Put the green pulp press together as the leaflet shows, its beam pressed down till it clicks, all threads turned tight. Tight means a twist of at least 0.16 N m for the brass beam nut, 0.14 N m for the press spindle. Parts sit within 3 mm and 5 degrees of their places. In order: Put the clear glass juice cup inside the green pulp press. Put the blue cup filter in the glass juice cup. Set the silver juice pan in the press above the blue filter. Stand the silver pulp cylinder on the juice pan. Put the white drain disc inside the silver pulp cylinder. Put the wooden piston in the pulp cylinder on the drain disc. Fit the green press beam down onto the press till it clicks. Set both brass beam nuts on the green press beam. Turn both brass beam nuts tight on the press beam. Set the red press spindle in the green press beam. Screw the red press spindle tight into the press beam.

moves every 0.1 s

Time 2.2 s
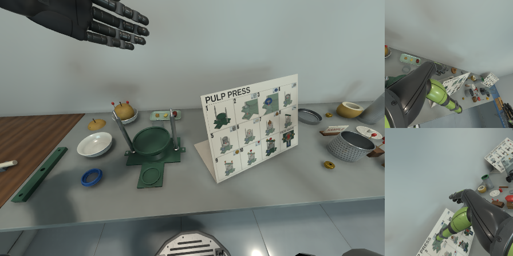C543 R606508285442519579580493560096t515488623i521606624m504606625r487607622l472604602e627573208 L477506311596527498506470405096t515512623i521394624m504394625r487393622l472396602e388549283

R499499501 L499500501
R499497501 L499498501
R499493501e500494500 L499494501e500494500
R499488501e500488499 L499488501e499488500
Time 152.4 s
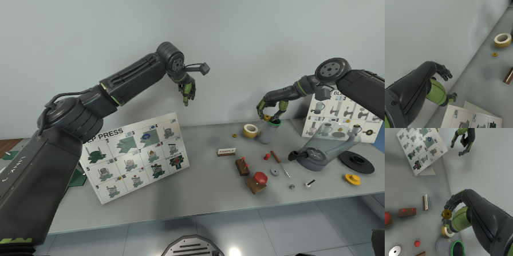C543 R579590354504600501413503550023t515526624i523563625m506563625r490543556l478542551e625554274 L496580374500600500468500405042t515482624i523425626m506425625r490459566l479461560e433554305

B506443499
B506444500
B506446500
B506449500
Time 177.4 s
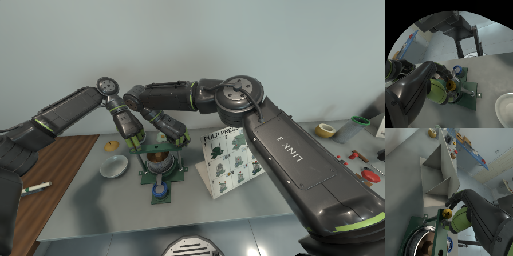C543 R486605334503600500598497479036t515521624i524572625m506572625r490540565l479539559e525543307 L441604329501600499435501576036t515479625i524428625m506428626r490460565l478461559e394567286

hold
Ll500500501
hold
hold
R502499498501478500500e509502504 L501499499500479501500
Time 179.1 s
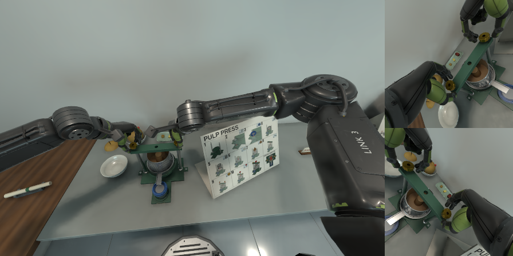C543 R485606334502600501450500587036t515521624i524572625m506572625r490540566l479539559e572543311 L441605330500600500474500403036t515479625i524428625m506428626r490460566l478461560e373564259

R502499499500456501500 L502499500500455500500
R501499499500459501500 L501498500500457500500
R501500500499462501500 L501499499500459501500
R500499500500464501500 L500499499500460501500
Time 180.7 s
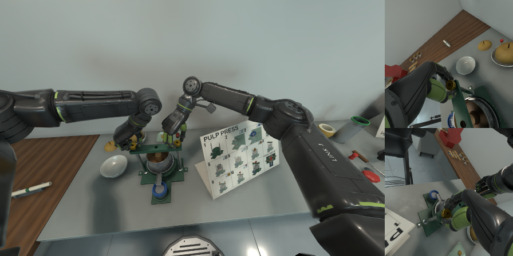C543 R485607333502600500425501434026t515525625i524565626m506566626r490540566l479539559e564562314 L441605329499600501598501520025t516473625i524434626m506433626r490460566l478461560e406542293

Rt500503499m500499499 Lt500494498i499504498m500505498r500500499l501500499
Rt500508498i499496498m500497498 Lt500488497i499506498m500507498r500500497l501500497
Rt501514497i499493498m500495498r500500497l500500498 Lt501485496i499508498m500507497
Rt501517496i499491498m500493498 Lt501488497i499507498m500506498r500500497l501500497
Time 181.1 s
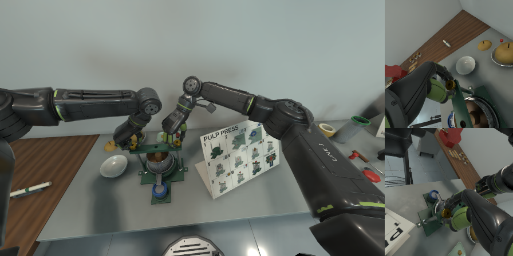C543 R485606333502600500425501434023t515527624i524565626m506565625r490540564l479539558e564561314 L441604329499600501598501520022t515472624i524435625m506434625r490460563l479461557e406541293

R501499499500503500500i499491498m500493497r500500497l501500497 L501498499500504500500t501491498i499505499m500505499r500500497l501500498
R501499499500518500500t501515496r500500497 L501499499500522500500l500500498e494491494
R502499499500533500500r500500497l501501498 L501499499500542500500r500500497l500500498
R502499498500540500500t502515496r500500497l500500498 L501498499501551500500t500491498m500505498l500500498
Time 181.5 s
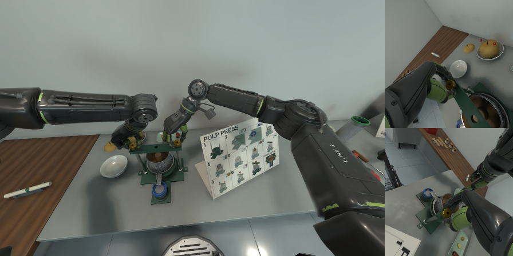C543 R485607333502600500411502455022t514527624i525564626m506565625r490540561l479539556e571561313 L441605329499600500599501487023t516472624i524435626m506434626r490460560l479460555e403539290

R501499499500541500500 L501499499501551500500i499506498r500499497l500499498e472495477
R501499499500540500500t505514496m500492497r500501497l500500498e521478493 L501499500500546500500t500489497i499507498m500506498l500499498
R501499499500538500500 L501499500500541500500t500490497i499506498m500505498l500499498
R501499499500537500500 L501499499500539500500t500491498i499505499r499499498
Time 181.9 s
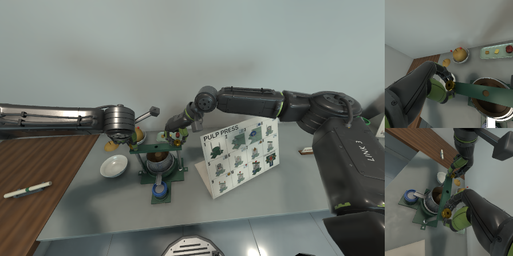C543 R485606334502600500402502521022t514527624i525564626m506565625r491541558l479540553e581552310 L441604330500600501561501421022t515473624i524436625m506435625r490459557l479459552e390538280

R501499499500537500500r499501498l500501498e502484497 L501498499500538500500m500504499l500499499e473506472
R501499499500537500500e498494500 L501498499500538500500r500499499l500499499
R501499499500539500500 L501499499500539500500
R501499499500542500500i498491497m499493498r500502499l500501499 L501499499500541500500r500498499e479511470
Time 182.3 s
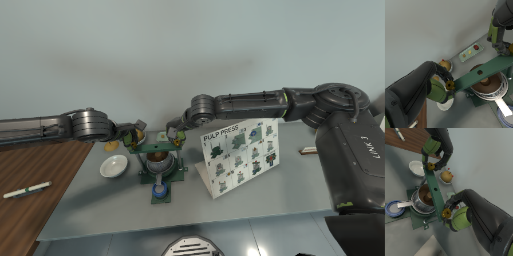C543 R485606334501600500424501565022t515527624i525564626m507565625r490541556l478540551e580547309 L441604330499600500515501401023t515473624i524436625m506435625r490458556l478458551e379541267

R501499499500543500500 L501499499500542499500
R501499499500542500500 L501499499500540499500
R501499500500541500500 L502499499500538500500t501488497m500504498
R501499500500541500500 L502499499501537500500i499505498
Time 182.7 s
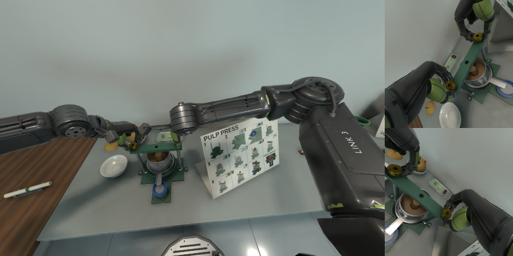C543 R485606334500600501484499599022t515527624i524564625m506564625r490543556l478541551e568545312 L441605329500600499450499414022t516473624i524436625m506435625r490457556l478458551e374545258

R501499499500540500500 L502499500501536500500t500490498
R501499499500539500500 L502499500501536500500i499504499e501513507
R501499500500540500500e462500500 L502499500500537500500e501521512
R501499499499545500500e457489496 L501499499500542500500t499487497i499505499e507526519
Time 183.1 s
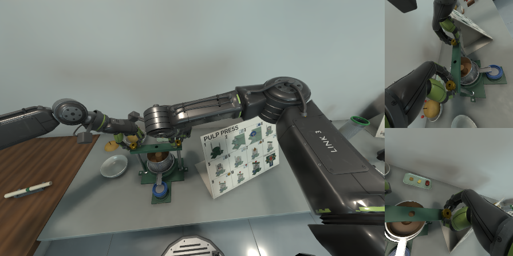C543 R485606335500600502536498593022t515527624i524564625m506564625r490543556l478541551e552546314 L441605330500600500416500446023t516473625i523436625m506436625r490457556l478458551e374551260

R501499500499550500500 L501499499500547500500t499485496i499506498
R501498500500555500500 L502499499500551500500i499507498m501504499
R501499500500556500500e462506493 L502499499500552500500m500505498
R501499500500557500500e462494489 L502499499500553500500
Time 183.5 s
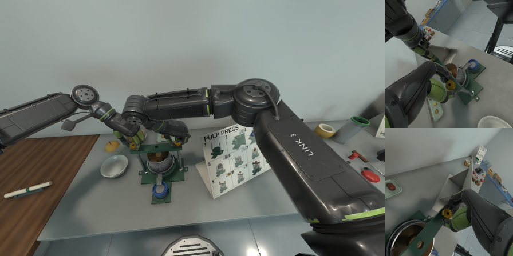C543 R486606334502600502596497529022t514527624i524563625m505564625r490543556l478541551e535546311 L441605329501600500404501527022t517472624i524435625m506435625r490457556l478458551e381557273

R501498499500554500500t504512497i498494498m500496498e468489487 L503499499500550500500t499490497i499506498m500504498
R501498499500533501500t502504499i499498499m500498499 L503499499500532500500t499497499i500502499m500501499
R501498500500512501500t500499500i500501500m500501500 L502498499500512501500t500501500i500499500m500499500
Rt500496500i501503500m500502500 Lt499503500i500497500m500496500
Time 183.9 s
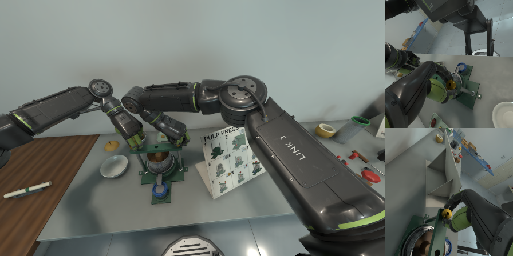C543 R486605334503600502599498488024t514526624i524565625m505566625r490543556l478541551e527543308 L442605329501600500420501560024t518473624i524434625m506435625r490457556l478458551e389558282

Rt500495500i500505500m500504500 Lt499505500i500495500m500494500
Rt501494500i500507500m500507500r500498504l500500503 Lt498506500i500494500m500494500r500502504l500502504
Rt501497500m501505500l500499503 Lt498503500i500496500l500501503
Rt501500500r500498507l501498506 Lr500502507l501502506
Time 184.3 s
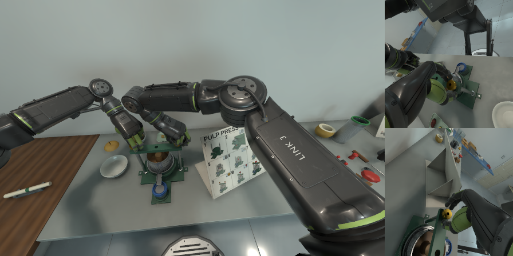C543 R486605334502600502599498488037t515520624i524572625m506572625r490541559l478541553e527543308 L441604329500600500421500561036t516479624i524428625m506428625r490459559l478460554e389558282

Rl500499503 Lr500500504l500500503
Rr500500504l500500502 Lr500500502l500500503
Rr500500502l500500502 Lr500500502l500500502
Rr500500502
Rr500500502 Lr500500502
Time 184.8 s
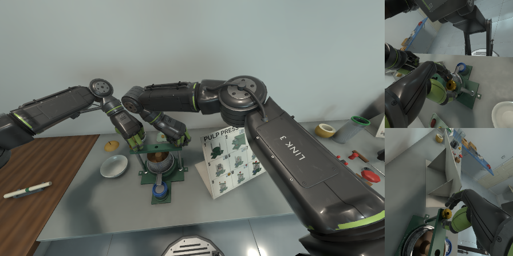C543 R486605334502600502599498488036t515521624i524572625m506572625r490540564l478540558e527543308 L441605329500600500421500561036t515479624i524428625m506428625r490459564l478460558e389558282

R502499499500496500500l501500501 L501499499500496500500r500500502l501500501
R502500498500476500500l501500501e511502504 L501499498500478500500
R501500499500454500500e522504508 L501500498500458501500
R501499498500444500500l500500501e530506510 L501499498500449501500l500501501
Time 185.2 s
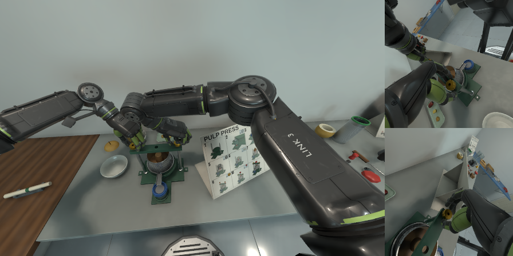C543 R486606334502600502594498535036t515521624i524572625m506572625r490541566l479540559e532544309 L441605329499600499403499523036t515479624i524428625m506428625r490459566l479460559e383557275

R501498498500444500500 L501498498500448500500
R502498499500447500500e533485503 L501498499501450499500
R502499499500449500500 L502498500501453499500e485489471
R501499499500453500500e539498503 L502499499500456500500
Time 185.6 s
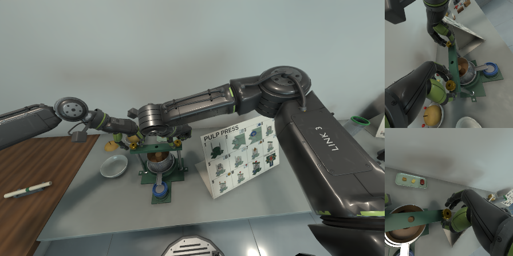C543 R485605334501600502540498592036t515521624i524572625m506572625r490541566l479540559e548540312 L441605330500600500413500451036t515479624i524428625m506428625r490459566l479461560e374555261

R501499499500457500500 L502499499500460500500
R502500499500459500500 L501498499500462499500
R502500499500459500500e538501497 L501499499500462500500
R501499499499459500500 L501499499500462500500e504492506
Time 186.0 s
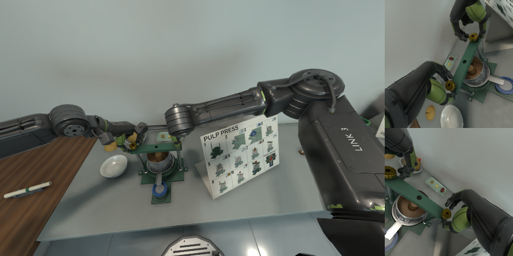C543 R485606334501600501478499598036t515521624i524572625m506572625r490541566l479540559e564541312 L441605329500600500454500411036t515479624i524428625m506428625r490459566l479461560e372551257

R501498499499459501500 L501498499500462500500
R501499499500458501500 L501498500500460500500
R502500499500457500500e526508494 L501499500500457500500e517489528
R501499500500459500500 L501499500500457501500
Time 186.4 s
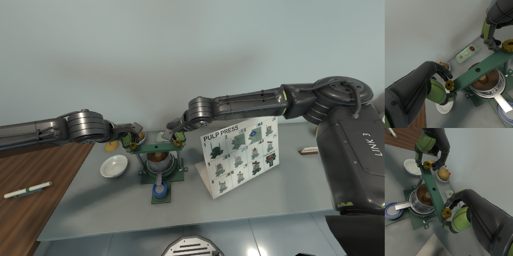C543 R485606334502600501424501565036t515521624i524572625m506572625r490541566l479540559e578544309 L441605330500600501514501401036t515479624i524428625m506428625r490459566l479461560e376548265

R501499500500462501500 L501498500500460501500
R501499499499464501500 L501499500500462500500
R500499499500464500500 L501499499500462500500
R500499499501462500500e494538506 L501500498499461501500e529496531
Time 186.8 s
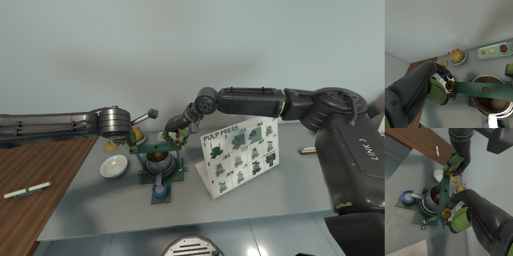C543 R485606334502600500403502522036t515521624i524572625m506572625r490541566l479540559e581550309 L441605330500600502561501421036t515479624i524428625m506428625r490459566l479461560e386545278

R501499499500461500500e486549507 L501499499499459501500e530490528
R502500499500460500500 L501499499500454500500e537478525
R501499499500459500500 L501499499500450500500e542467521
R500499498500458500500 L501498499500448501500e542469517
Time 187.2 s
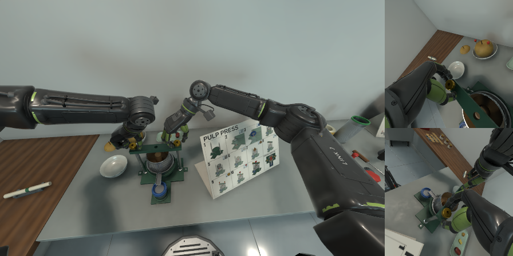C543 R485606333502600499410502456036t515521624i524572625m506572625r490541566l479540559e572564312 L441605329499600501599501487036t515479624i524428625m506428625r490459566l479461560e402536288

R500499498501463501500t500504500i499495500m500495500 L500497499500454500500t500495500i500505500m500504500e533482513
R500499499501479500500 L500498499500474500500
Rt500504500i500495500m500495500 L500499498500492500500t500495500i500505500m501504500
Rt500504500i500495500m500495500 Lt500496500i500505500m501504500
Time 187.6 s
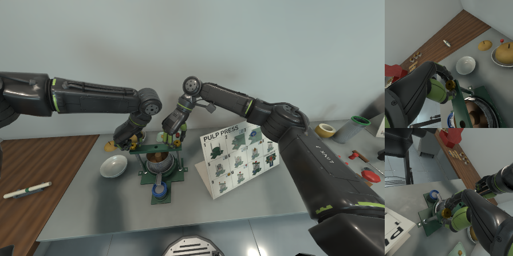C543 R485607333502600500425501433028t515525624i524568625m506568625r490541566l479540559e563565313 L441605329499600501598501521027t515474624i524432625m506432625r490459566l479461560e410531291

Ri500495500m500495500 Lt500496500i500505500m500504500
Rt500499500i500499500m500499500 Lt500501500i499500500m500504500
Rt501505499i499498499m500498499r500500499 Lt500496499i499502499m500501500l500500499
Rt501511497i499495498m500495497r500500497l500500497 Lt500490497i499505498m500503498r500500498l501499498
Rt501514496i499493498m500493497l501500497 Lt501484496i499508498m499505498r500500497l501500497
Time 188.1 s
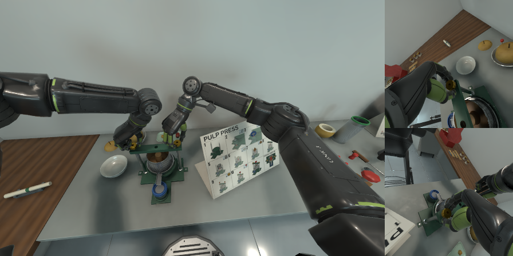C543 R485607333502600500425502434024t515527624i524566625m507565625r490541564l478540558e563564314 L441605329499600501598501520024t515473624i524434625m507434625r490459565l479461559e410532292

Rt501513497r500500497 Ll501499497
R501499499500505501500i499492498m499493497r500500497l501501498 L501499499500507500500m500506498r500500497
R501499499500521500500l500500498 L501499499500527500500i499508498r500500497l501500498e492494493
R501499499500536500500r500500497l500500498 L501499499500544500500l500500498
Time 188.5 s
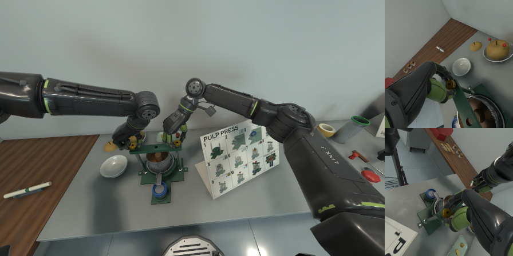C543 R485607333503600500413502451023t515528624i524566625m506565625r490540561l479540555e567565313 L441605329499600500600501493023t516472624i524434625m506434625r490459561l479460556e408530290

R501499499500541500500m500493498l500500498 L501499499500551500500t500487496r500500497l500500498
R501499499500541500500r500501497l500501498 L501499500500551500500e470496477
R501499499500541500500 L500499500501547500500r500499497l500499498
R501499499501541501500r500501498l500501498 L501499499501543500500
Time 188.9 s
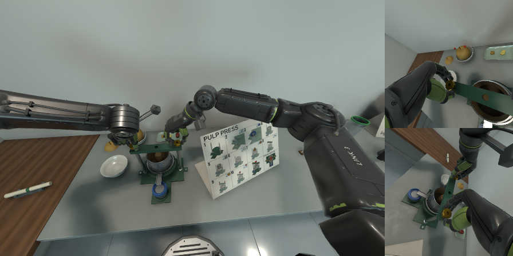C543 R485607334502600500401502511023t515528624i524565625m506565625r490541558l479541553e579561311 L441605330499600501569501428023t515472624i524434625m506434625r490459558l479460553e396529281

R501499499501540501500e510490497 L501499499500542500500e468507471
R501499499500541501500r499501498 L501499500500542500500r499499498l500499498
R501499500500542500500 L501499499500542500500e467522468
R501499500500544500500 L501499499500544499500
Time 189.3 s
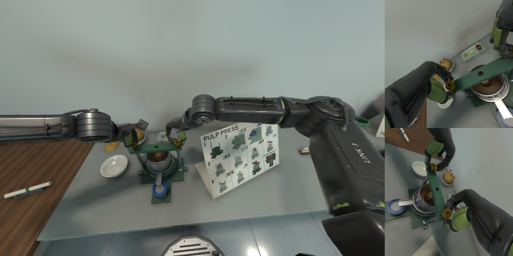C543 R485606334502600501426501567023t515528624i524565625m506565625r490542556l478541551e581556310 L441605330500600501512501401023t515472624i524435625m506434625r490458556l478459551e382535268

R501499500500545500500 L501499499500545499500
R501499500500543501500 L501499499500541500500
R502499500500540501500 L502499499500537500500
R502499500500538500500 L502499499500535500500
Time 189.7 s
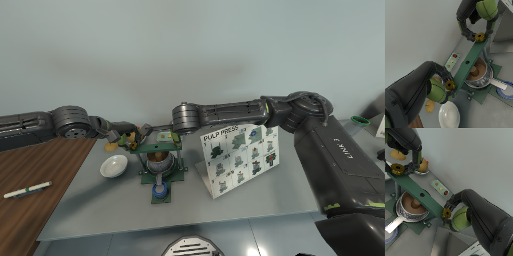C543 R485606334500600501480499598023t515527624i524565625m506564625r490542556l478541551e570554313 L441605329500600500453500412023t515473624i524435625m506434625r490458556l478458551e375541258

R501499500500537500500 L502499500501534500500
R501499500500538500500t502514496i499494498r500501500e463498503 L502499500501534500500e496519502
R501499499500538500500e462486500 L502499499501535500500e498527508
R501499499500542499500e459470496 L501499499500539500500e502529514
